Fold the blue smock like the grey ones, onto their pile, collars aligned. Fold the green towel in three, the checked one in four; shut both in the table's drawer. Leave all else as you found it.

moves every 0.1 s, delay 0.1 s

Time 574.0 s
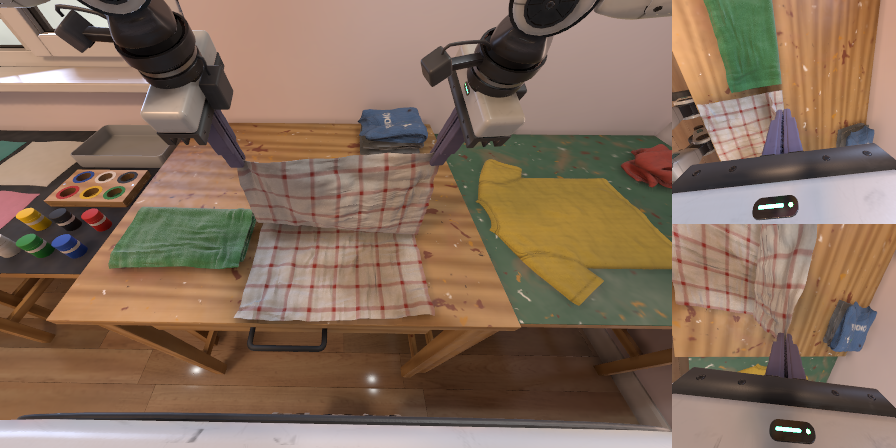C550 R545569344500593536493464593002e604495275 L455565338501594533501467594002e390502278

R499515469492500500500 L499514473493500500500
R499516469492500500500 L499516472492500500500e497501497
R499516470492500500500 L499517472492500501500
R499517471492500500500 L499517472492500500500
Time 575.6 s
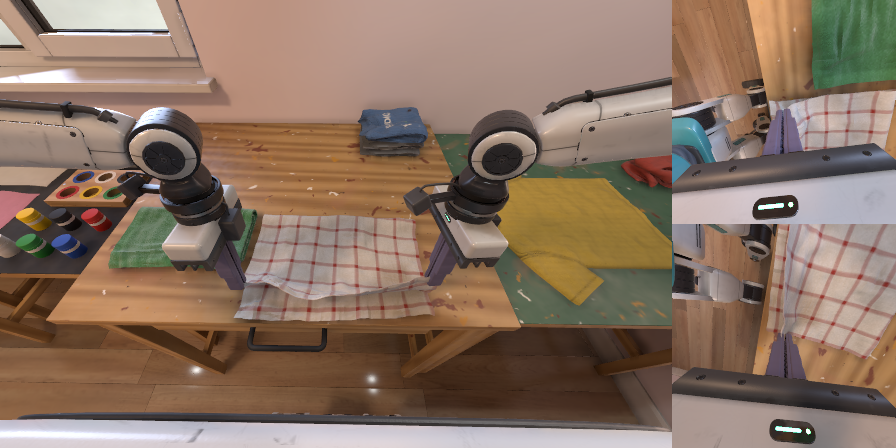C550 R544606301500599488493512599002e607508280 L454604299500599487501513599002e386516281

R499518491496500501500 L500521494498500500500
R500514494497500500500 L500517496498500500500
R500510496 L500513497
R500507497499500500500 L499509498
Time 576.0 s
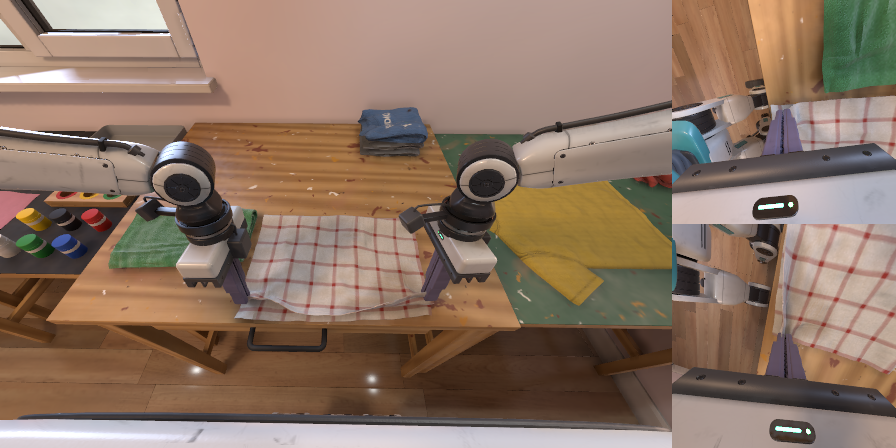C551 R543613298499599483493517598002e606512283 L453613296500599483501517599002e387521283

R500504498 L500505498
L500501499
hold
hold
hold
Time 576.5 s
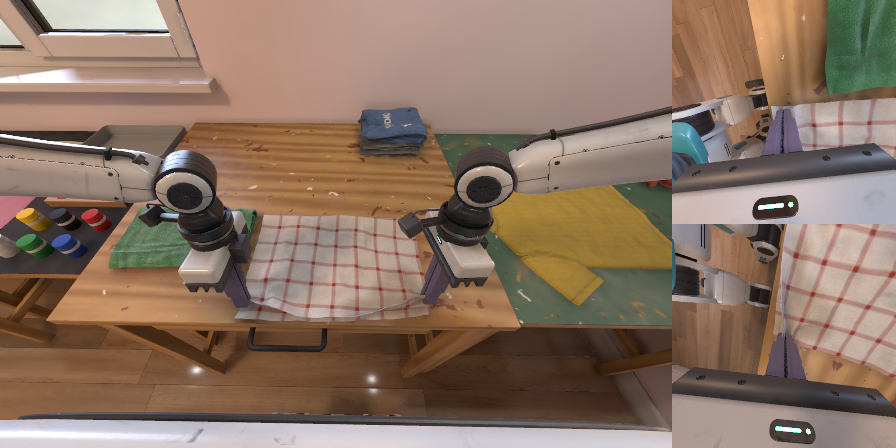C550 R543614297499598482493518598002e606513283 L453615295500599483501517599002e387522283

hold
R500500498501500500500 L500500500501500500500
R500500495502499500500 L500500500503500500500
R500501493504499500500 L500501499505500500500
R500501491505499499500 L500501499506500500500
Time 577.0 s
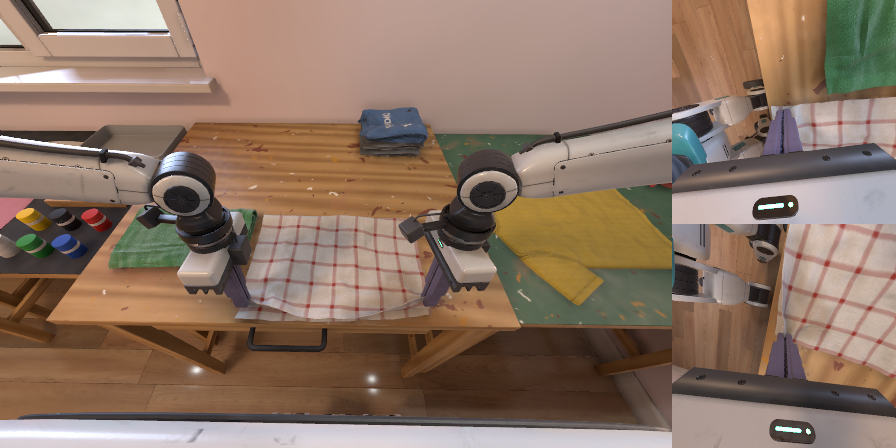C551 R543615296499599485492515599002e606513283 L453615295500599486501514599002e386522283

R500501490506499499500e505502496 L500501499506500500500
R500501491506499500500e508506495 L500501499506500500500e499495497
R501502491505499500500e509505495 L500501499507500500500
R500501490505498500500e505505497 L500500499507500500500
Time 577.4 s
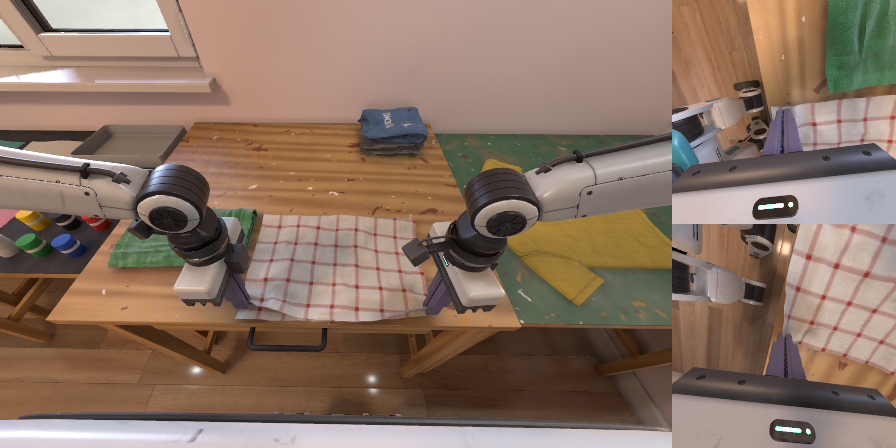C551 R543615292500600494491506599002e608513281 L453615295500600496501504600002e385521281

R500501492504498500500e506506497 L500501499505500500500
R500500495503499500500e504507498 L500500500503500500500
R500500497
L500500500
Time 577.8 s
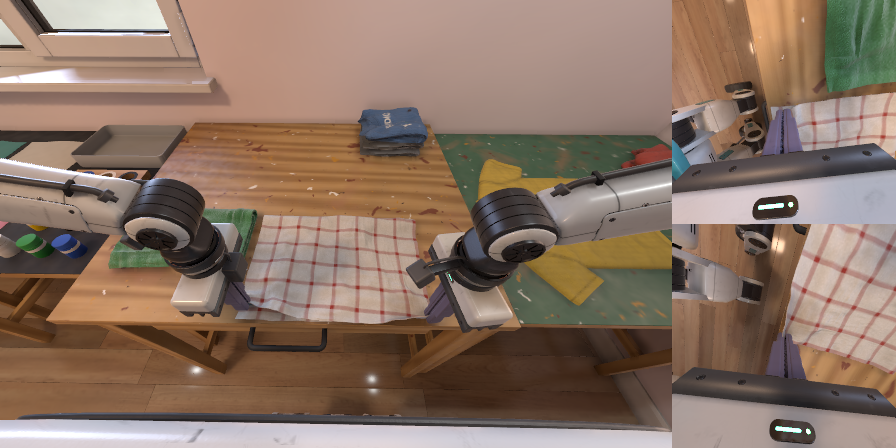C551 R543615289500600500489500599002e611516280 L453615295500600503501497600002e385520281

R500500500500500500500
hold
R500500500500500500510 L500500500501500500505
R500500499500500500505
R500501499500500500511 L500500499500500500510
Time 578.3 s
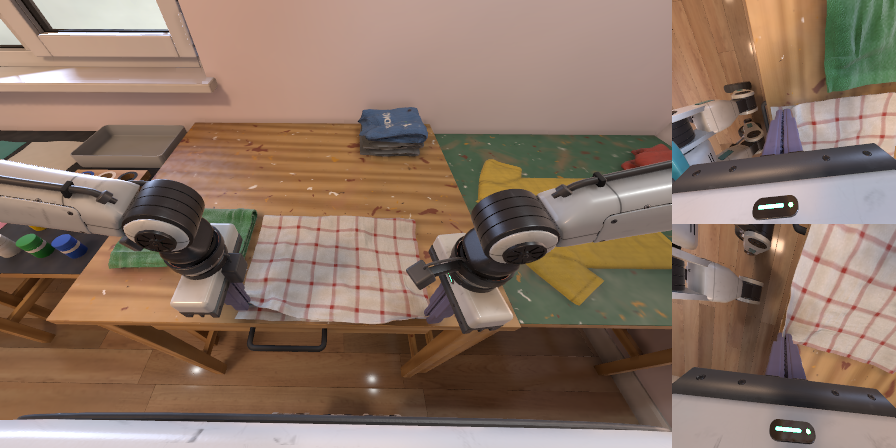C551 R544615289500600500489500599002e611516279 L453615295500600503501497600002e385520281

R500501498 L500500498500500500500
R500501497499500500515 L500501497500500500506
R500502493497500500500 L499501493499500500500
R501502489494500500500 L499500490497500500503
